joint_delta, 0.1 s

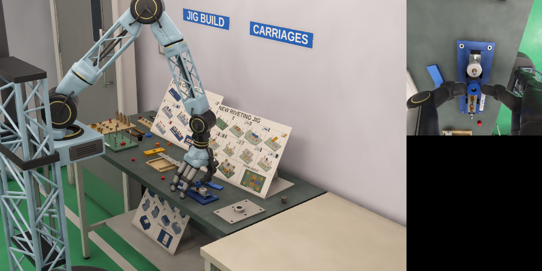R joints 31 39 -13 122 27 28 115, 456 -334 43, -2 10 -99, -100 2 2, 24, tips 0 -26 158, 30 94 176, 0 22 159, -30 95 176. Torso joints 529. Base. Camera -753 -1840 1011, 59 72 -36, 77 -64 0

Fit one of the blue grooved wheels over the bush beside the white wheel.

R503506504499504494497485t500505498i500500500m500491496r500500500 B500500500
